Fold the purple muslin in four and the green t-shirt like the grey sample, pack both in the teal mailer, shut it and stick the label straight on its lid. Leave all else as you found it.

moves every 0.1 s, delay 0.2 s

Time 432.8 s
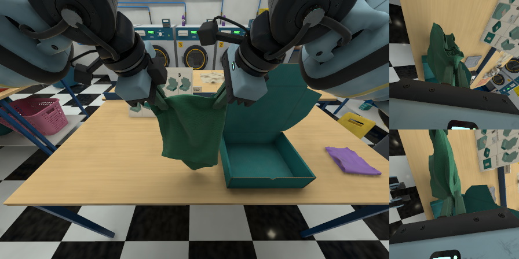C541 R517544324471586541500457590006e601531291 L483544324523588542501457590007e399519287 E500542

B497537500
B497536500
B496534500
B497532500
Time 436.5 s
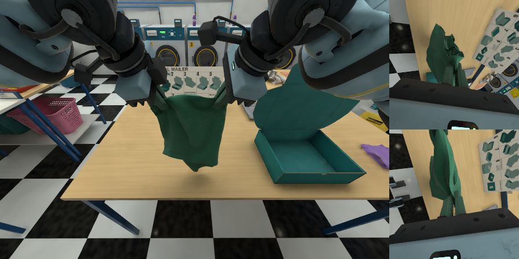C541 R517544324471586541500457590006e600531291 L483544324523588542501457590007e398519287 E500542

B499520499
B498524499
B497528499
B497531500
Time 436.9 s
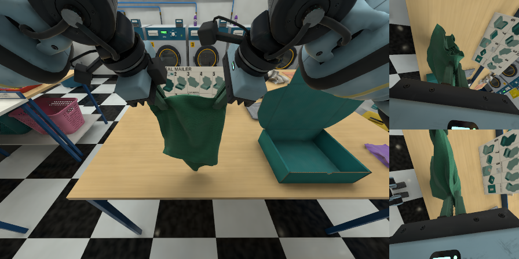C541 R517544324471586541500457590006e599531291 L483544324523588542501457590007e397519287 E500542

B497533500
B497535499
B497536499
B497537499
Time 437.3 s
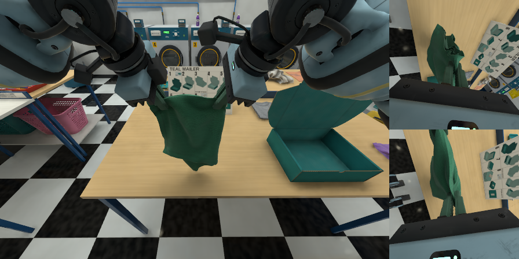C541 R517544324471586541500457590006e601531291 L483544324523588542501457590007e399519287 E500542

B497537499
B497537499
B497536499
B497534499
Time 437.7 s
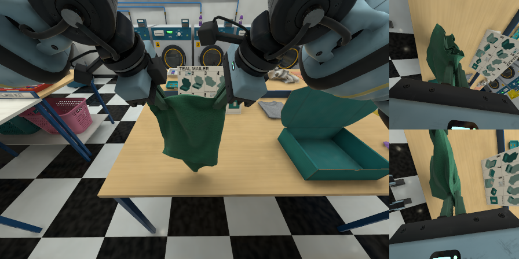C541 R517544324471586541500457590006e601531291 L483544324523588542501457590007e399519287 E500542

B497531500
B498528500
B498525499
B498522499
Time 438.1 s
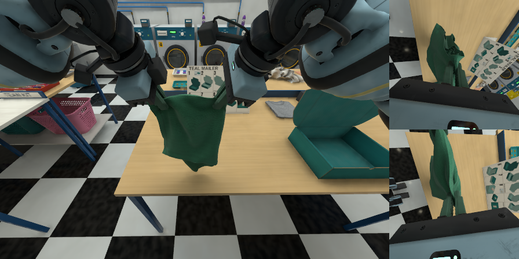C541 R517544324471586541500457590006e601531291 L483544324523588542501457590007e399519287 E500542

B499517500
B499512500
B499507500
hold
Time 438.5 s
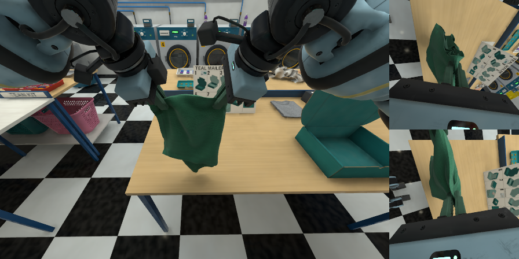C541 R517544324472586541500457590006e601531291 L483544324523588542501457590007e399519287 E500542

hold
hold
hold
hold
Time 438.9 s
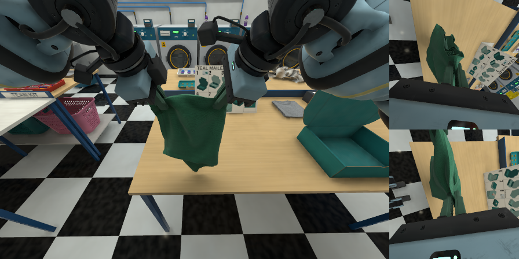C541 R517544324471586541500457590006e601531291 L483544324523588542501457590007e399519287 E500542

hold
hold
hold
hold
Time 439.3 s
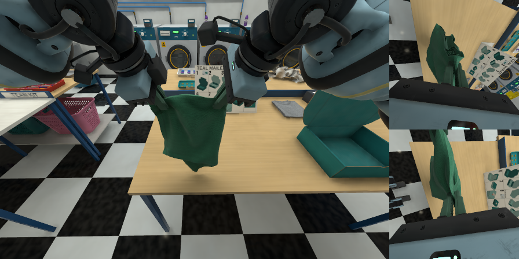C541 R517544324471586541500457590006e601531291 L483544324523588542501457590007e399519287 E500542

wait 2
R500501495499500500500 L500501495499500500500
R500502491 L500502491
R500502489498500500500 L500502489498500500500
R500503489 L500502489
R500504489498500500500 L500503489498500500500
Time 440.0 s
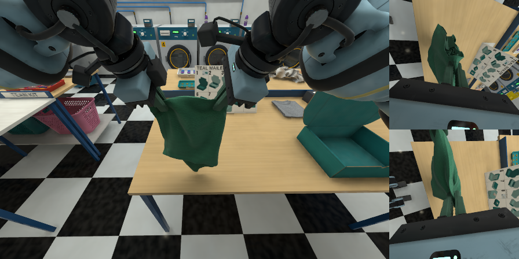C541 R517544322471587541500457590006e601531291 L483545322523588541501457590007e398519286 E500542

R500505489497500500500 L500504489497500500500
R500506490497500500500 L500506490496500500500
R500506491497500500500 L500507491496500500500
R500508492496500500500 L500508492497500500500
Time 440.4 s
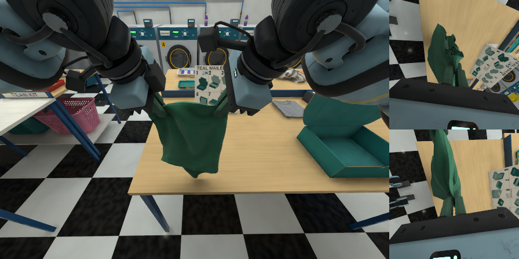C541 R517546317471588538500461592006e602532291 L483546317523590538501461592007e398519286 E500542

R500510494496500500500 L500510494496500499500
R500512498495500500500 L500513498495500499500
R500514503494500500500 L500515503494499500500
R500518509494500500500 L500518508494499500500
